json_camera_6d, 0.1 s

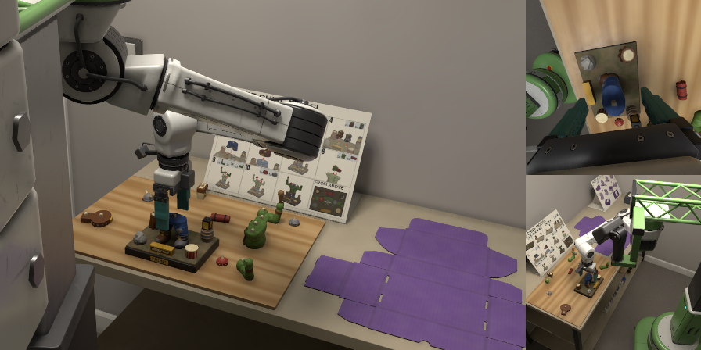R -205 89 1422, -6 90 43, 33 -39 86, 94. Base. Camera 1651, 7 -90 -43
{"arm": {"position": [-0.205, 0.089, 1.422], "rotation": [-0.942, -0.195, 0.273, 0.330, -0.385, 0.862], "gripper": 0.094}, "base": [0.000, 0.000, 0.000]}

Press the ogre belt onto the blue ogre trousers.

{"arm": {"position": [-0.226, 0.067, 1.424], "rotation": [-0.990, -0.110, 0.088, 0.127, -0.418, 0.900], "gripper": 0.094}, "base": [0.000, 0.000, 0.000]}
